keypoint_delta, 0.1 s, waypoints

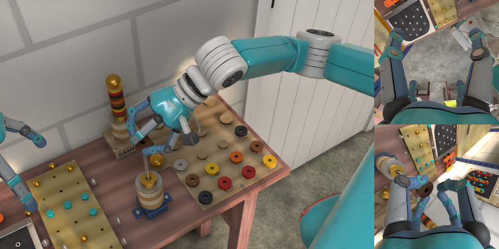R -104 586 492, -72 67 -21, -65 -53 54, 24, tips 0 -27 122, 10 0 116, 0 10 116, -28 0 122. L -262 445 313, 0 100 0, 61 0 79, 126, tips 0 73 123, 73 0 123, 0 -73 123, -73 0 123. Camera 819, -1 74 67, 100 2 0

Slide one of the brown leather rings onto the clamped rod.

R500512498489491510508507495t500513495i500500500m500500500r519500493 L500500500
